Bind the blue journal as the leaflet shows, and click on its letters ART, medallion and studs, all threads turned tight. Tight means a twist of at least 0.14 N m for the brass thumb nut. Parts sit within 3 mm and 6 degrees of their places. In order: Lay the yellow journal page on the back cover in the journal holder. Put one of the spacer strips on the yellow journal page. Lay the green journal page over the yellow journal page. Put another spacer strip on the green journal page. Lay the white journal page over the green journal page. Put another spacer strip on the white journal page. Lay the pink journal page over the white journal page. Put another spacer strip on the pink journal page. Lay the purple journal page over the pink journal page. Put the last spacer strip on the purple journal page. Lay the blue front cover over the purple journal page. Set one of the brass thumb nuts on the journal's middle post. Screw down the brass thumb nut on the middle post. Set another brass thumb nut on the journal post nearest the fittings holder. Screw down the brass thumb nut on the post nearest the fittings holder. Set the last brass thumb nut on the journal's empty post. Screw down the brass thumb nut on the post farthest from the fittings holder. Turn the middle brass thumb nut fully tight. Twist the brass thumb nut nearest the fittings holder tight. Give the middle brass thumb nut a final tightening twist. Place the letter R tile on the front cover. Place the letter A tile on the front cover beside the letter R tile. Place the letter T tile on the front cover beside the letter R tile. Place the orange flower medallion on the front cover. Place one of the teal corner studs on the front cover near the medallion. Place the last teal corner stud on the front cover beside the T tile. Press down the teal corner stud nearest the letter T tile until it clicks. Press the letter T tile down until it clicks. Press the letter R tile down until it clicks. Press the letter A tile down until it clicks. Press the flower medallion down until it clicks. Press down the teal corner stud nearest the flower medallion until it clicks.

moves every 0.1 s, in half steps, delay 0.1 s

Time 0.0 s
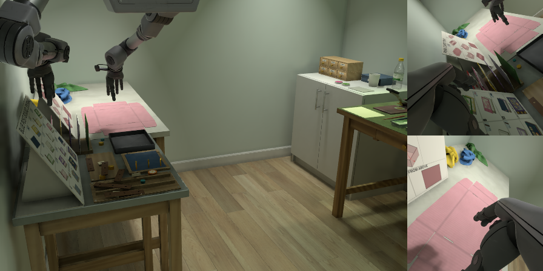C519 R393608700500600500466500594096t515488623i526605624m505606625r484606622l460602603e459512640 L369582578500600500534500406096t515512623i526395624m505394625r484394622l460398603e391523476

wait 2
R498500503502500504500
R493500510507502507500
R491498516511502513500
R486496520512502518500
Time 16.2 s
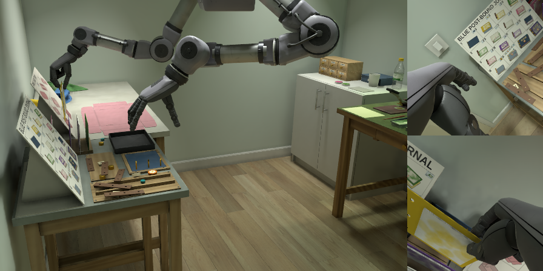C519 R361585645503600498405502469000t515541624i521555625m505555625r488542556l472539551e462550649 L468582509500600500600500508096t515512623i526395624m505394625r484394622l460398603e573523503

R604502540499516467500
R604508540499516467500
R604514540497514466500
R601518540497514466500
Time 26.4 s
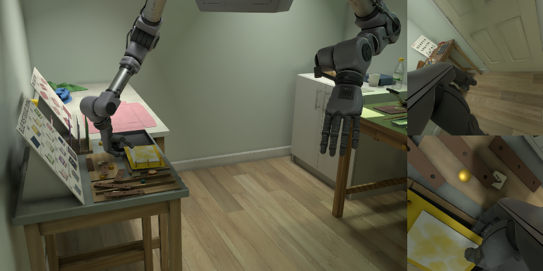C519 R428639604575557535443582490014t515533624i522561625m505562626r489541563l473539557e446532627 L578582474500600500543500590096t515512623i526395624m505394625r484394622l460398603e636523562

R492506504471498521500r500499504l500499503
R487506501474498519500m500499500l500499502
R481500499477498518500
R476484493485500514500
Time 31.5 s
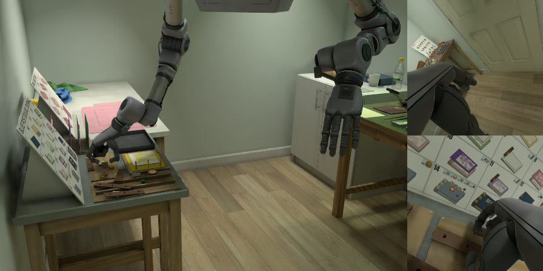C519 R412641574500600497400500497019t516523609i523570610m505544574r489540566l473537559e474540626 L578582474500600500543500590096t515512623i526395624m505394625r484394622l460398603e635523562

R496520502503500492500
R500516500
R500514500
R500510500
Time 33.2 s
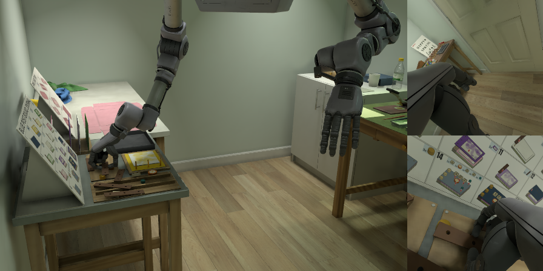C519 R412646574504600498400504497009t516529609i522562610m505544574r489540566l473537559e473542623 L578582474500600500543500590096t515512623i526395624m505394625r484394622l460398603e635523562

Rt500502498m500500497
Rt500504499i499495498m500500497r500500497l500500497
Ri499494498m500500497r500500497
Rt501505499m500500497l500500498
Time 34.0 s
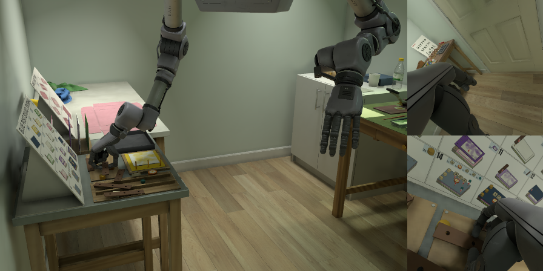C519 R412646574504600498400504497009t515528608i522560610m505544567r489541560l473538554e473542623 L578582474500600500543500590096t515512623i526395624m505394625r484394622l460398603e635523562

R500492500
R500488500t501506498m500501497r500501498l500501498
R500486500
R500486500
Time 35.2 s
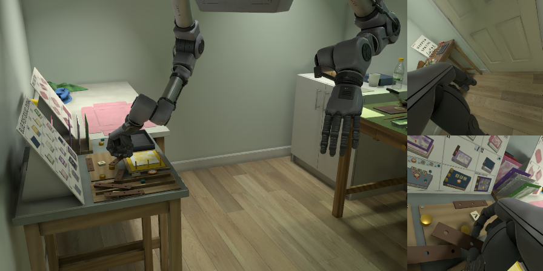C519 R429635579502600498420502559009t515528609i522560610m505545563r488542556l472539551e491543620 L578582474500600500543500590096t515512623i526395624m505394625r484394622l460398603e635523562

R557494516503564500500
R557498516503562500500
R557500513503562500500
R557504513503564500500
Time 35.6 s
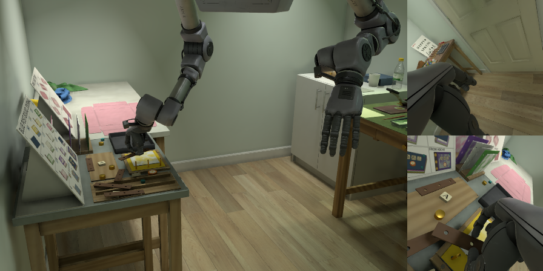C519 R442634583501600499456501590009t515528609i522560610m505545563r488542556l472539551e498544614 L578582474500600500543500590096t515512623i526395624m505394625r484394622l460398603e635523562

R544508511503550500500
R524512507503526500500
R509512501500508500500
R501506498500502500500
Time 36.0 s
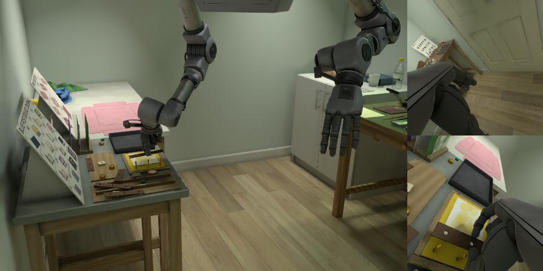C519 R450636585500600500484500599009t515528609i522560610m505545563r488542556l472539551e499545612 L578582474500600500543500590096t515512623i526395624m505394625r484394622l460398603e635523562

hold
hold
R503502495499498502500
R505504489498496503500
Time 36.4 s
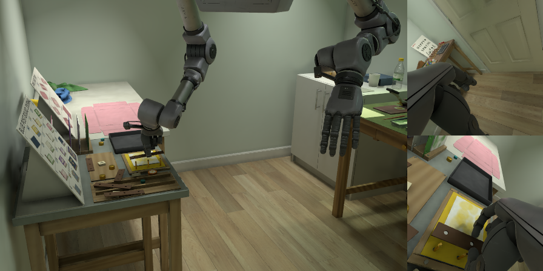C519 R450636585500600500484500599009t515528609i522560610m505545563r488542556l472539551e499546611 L578582474500600500543500590096t515512623i526395624m505394625r484394622l460398603e635523562

R506508487498496503500
R505510489498496503500
R503510492
R501512498
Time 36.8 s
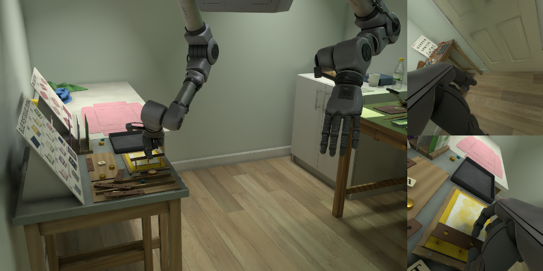C519 R451638582498600498481501598009t515528609i522560610m505545563r488542556l472539551e501546609 L578582474500600500543500590096t515512623i526395624m505394625r484394622l460398603e635523562

R498510499
R500510500
R500510500
R500508500
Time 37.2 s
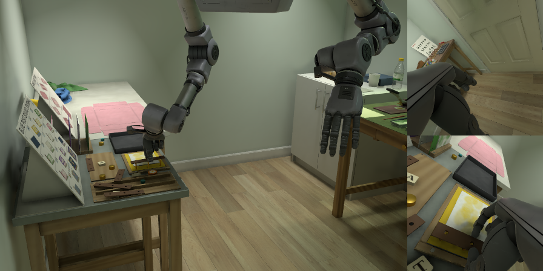C519 R451641582498600498481501598009t515528609i522560610m505545563r488542556l472539551e500547608 L578582474500600500543500590096t515512623i526395624m505394625r484394622l460398603e635523562

hold
hold
hold
R499504502
R500510500
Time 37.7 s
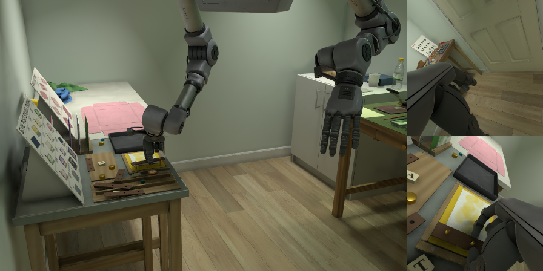C519 R451641582498600498481501598009t515528609i522560610m505545563r488542556l472539551e500547608 L578582474500600500543500590096t515512623i526395624m505394625r484394622l460398603e635523562

R500514500
R500516500
R500516500
R500516500
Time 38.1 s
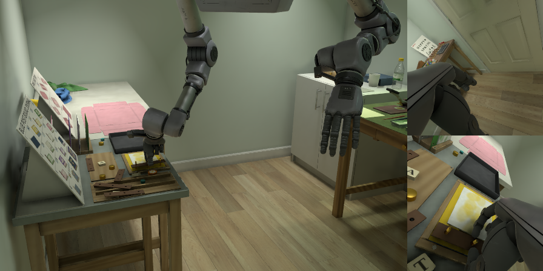C519 R451645582497600498481501598009t515528609i522560610m505545563r488542556l472539551e499548607 L578582474500600500543500590096t515512623i526395624m505394625r484394622l460398603e635523562

R500514500
R500508500t501504499i500496498r500501500l500501500
Rt500501499i500499499r500501500
Rt500499500i500501500r500499500l500499500
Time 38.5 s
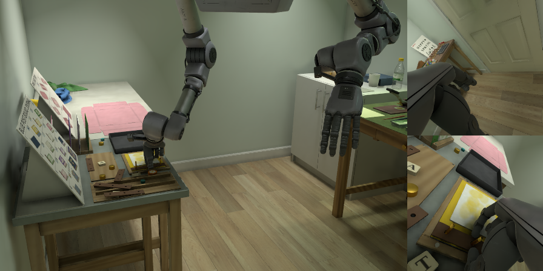C519 R451647582497600498481501598009t515528609i522560610m505545563r488543556l472540551e498549606 L578582474500600500543500590096t515512623i526395624m505394625r484394622l460398603e635523562

R500500500r500499500l500499500
Rt500499500i500502500
Rt500497500i500506500m500499505r500499504l500499503
Rm500498507r500498506l500499505
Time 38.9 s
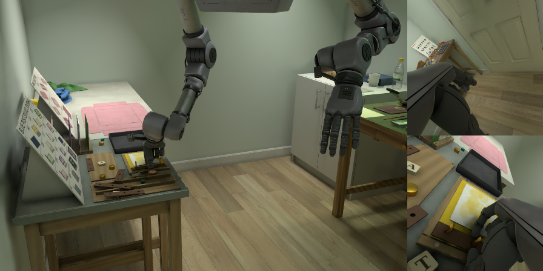C519 R451647582498600498481501598011t515527609i522562610m505545563r488542556l473539551e498549606 L578582474500600500543500590096t515512623i526395624m505394625r484394622l460398603e635523562

Rt500499500m500499507
Ri500503500m500500504r500500504l500500503
R500492500r500500502
R500484500
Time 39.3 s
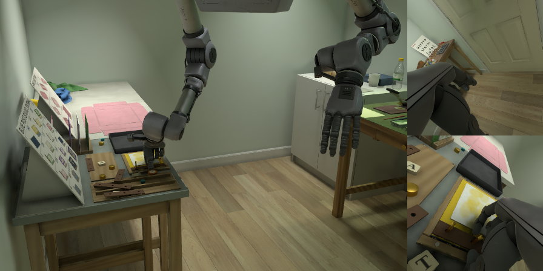C519 R451647582498600498481501598014t515526609i523566609m505543571r489540563l473538557e499548606 L578582474500600500543500590096t515512623i526395624m505394625r484394622l460398603e635523562

R500476500m500500502r500500501l500500501
R500472500i500499500r500500502l500500502
R500470500m500500502
R496466495500496500500t500501500
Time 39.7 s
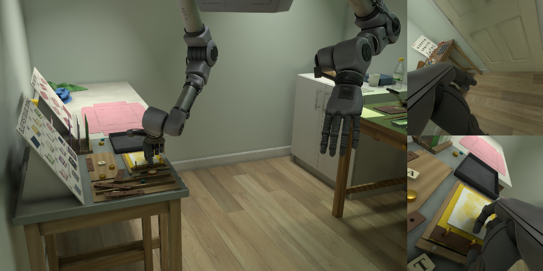C519 R451641582498600498481501598015t515526609i523567610m505543573r489540565l473538558e500547609 L578582474500600500543500590096t515512623i526395624m505394625r484394622l460398603e636523562

R479448475498474503500m500500501r500500501
R460430452495448504500
R454422440492436504500
R455426443492440504500
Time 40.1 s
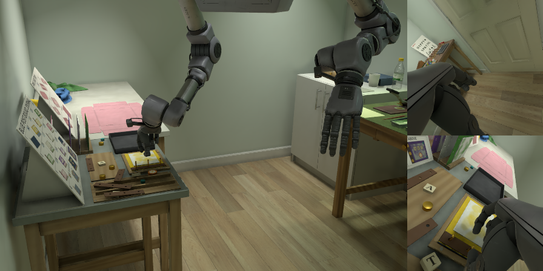C519 R445629575497600495457503590014t515526609i523566610m505543574r489540566l473538559e504544611 L578582474500600500543500590096t515512623i526395624m505394625r484394622l460398603e636523562

R466444458495454504500
R477466474498472503500
R492486487499488502500
R498496496499496502500
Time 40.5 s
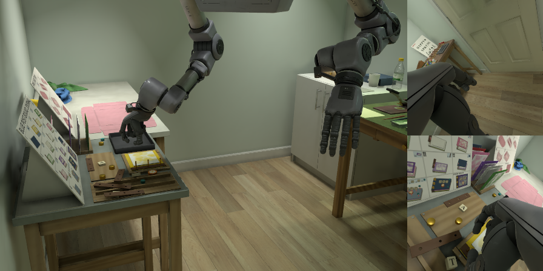C519 R439618566497600491432505573014t515526609i523566610m505543574r489540566l473538559e505542613 L578582474500600500543500590096t515512623i526395624m505394625r484394622l460398603e636523562

hold
hold
Rt500499501i500501502m500500501
Rt500494508i501509510m500501512
Rt499480515i502524516m500514535
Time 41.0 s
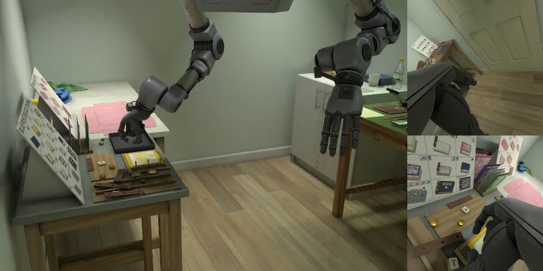C519 R439618566497600491432505573015t515526609i523567611m505543575r489540566l473538559e505542613 L578582474500600500543500590096t515512623i526395624m505394625r484394622l460398603e635523562

Rt500470513i503531512m500544547
Rt500470505i502526503m500557535
Ri501512499m500546514
Rt500491499i501506499m500524502
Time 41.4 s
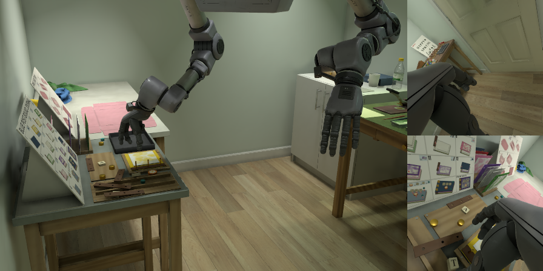C519 R439618566497600491432505573088t515493624i526602625m505591625r489540566l473538559e505542613 L578582474500600500543500590096t515512623i526395624m505394625r484394622l460398603e635523562

Rm500509500
hold
hold
B499497497
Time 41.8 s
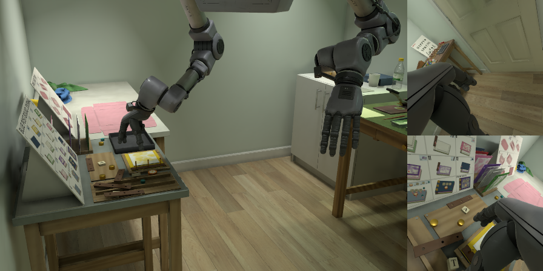C519 R439618566497600491432505573096t515488623i526604625m505606626r489540566l473538559e505542613 L578582474500600500543500590096t515512623i526395624m505394625r484394622l460398603e635523562

B494490487
B488480474
B481469460
B475460448
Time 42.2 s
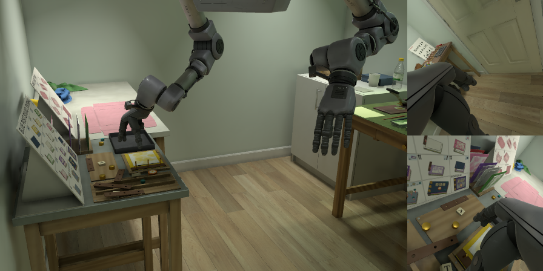C519 R435618580496599491437505578096t515488623i526604625m505606626r489540566l473538559e504542622 L567581478500600500549500587096t515512623i526395624m505394625r484394622l460398603e631523562

B470453440
B467449434
B465447430
B466448430
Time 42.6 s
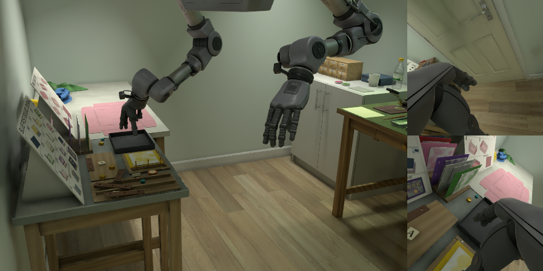C519 R428618621494599492453505588096t515488623i526604625m505606626r489540566l473538559e505542649 L538582495500600500565500576096t515512623i526395624m505394625r484394622l460398603e617523565

B466448431
B470453438
B473458445
B479466456
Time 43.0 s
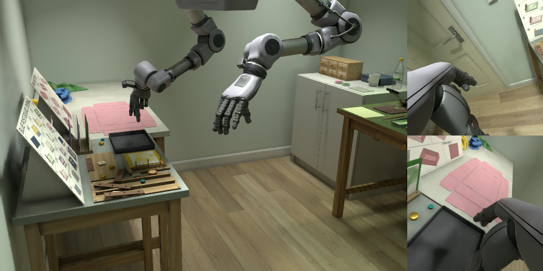C519 R430618657493599493470505595096t515488623i526604625m505606626r489540566l473538559e511542674 L516582514500600500577500564096t515512623i526395624m505394625r484394622l460398603e604523569

B485476468
B491486481
hold
hold
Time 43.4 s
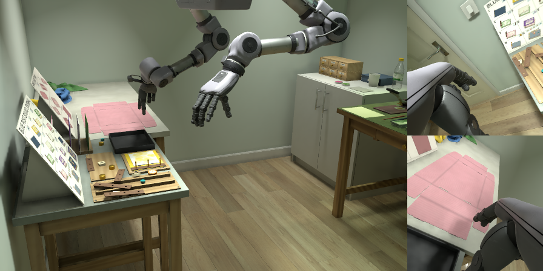C519 R433618675492599493478505597096t515488623i526604625m505606626r489540566l473538559e514542682 L507582525500600500582500557096t515512623i526395624m505394625r484394622l460398603e600523572

hold
hold
hold
hold
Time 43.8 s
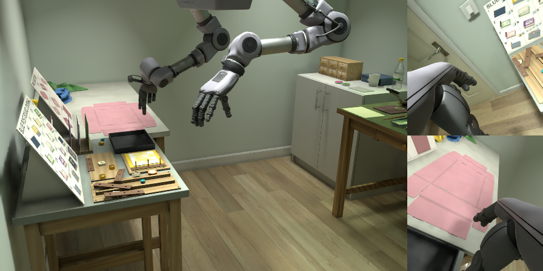C519 R433618674492599493478505597096t515488623i526604625m505606626r489540566l473538559e514542681 L507582524500600500582500557096t515512623i526395624m505394625r484394622l460398603e601523571

R491498496499492502500t500502501i500497501m500497500
R479494492499482502500t500506501i499494500m500494499
R469490488499474502500t500509501i499491500m500491499
R463490486498468503500t500511501i499491499m500490500
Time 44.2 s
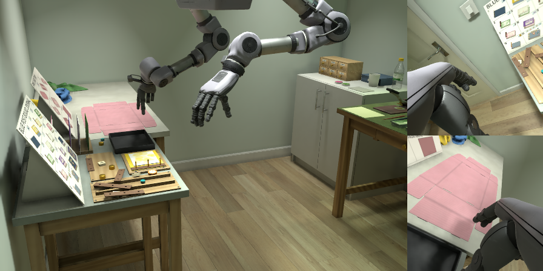C519 R430617673492599492469505595094t515491624i525598626m505602625r489540566l473538559e513542682 L507582524500600500582500557096t515512623i526395624m505394625r484394622l460398603e601523571

R462490485497466505500t500511501i499491500m500490501
R462488485497464505500i499490500m500489500
R460488484497464505500i499490500m500489500
R460490484498466506500t500501498i499490500m500489500
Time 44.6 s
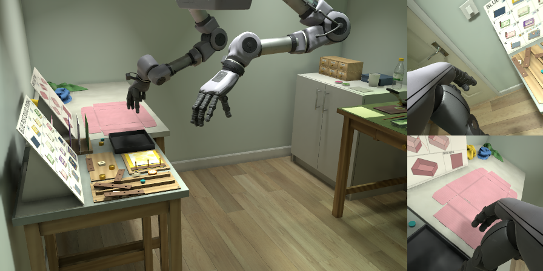C519 R421615669492599488445506583068t515504626i524586625m505588625r489540566l473538559e510543687 L507582524500600500582500557096t515512623i526395624m505394625r484394622l460398603e601523571

R460490484497466505500t500505499i499490500m500489500
R462488485498466503500t500508500i499489500m500489500
R460488487498466503500t500510500i499489500m500489500
R460488484497466505500t500511500i499489500m500489500
